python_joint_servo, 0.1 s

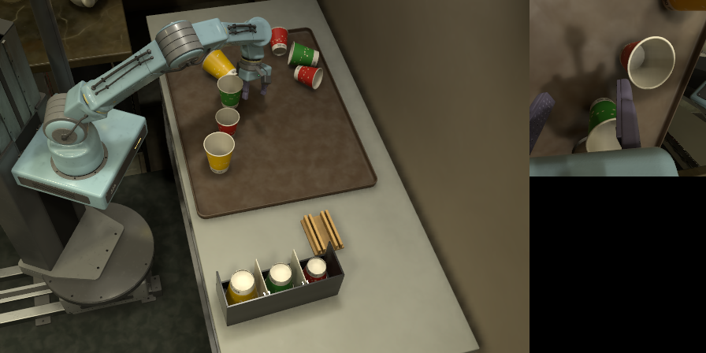R joints -21 48 40 87 -74 97 -105, 480 320 961, 4 -43 -90, -51 -79 35, 70. Torso joints 525. Base. Camera 831 -904 2335, -12 56 -82, 96 29 5
arm.servo_j([-0.365, 0.845, 0.690, 1.519, -1.299, 1.689, -1.839])
arm.gripper.move(0.070)
torso.move(0.525)
base.move(0.000, 0.000, 0.000)

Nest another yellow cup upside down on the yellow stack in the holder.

arm.servo_j([-0.402, 0.900, 0.781, 1.452, -1.211, 1.678, -1.851])
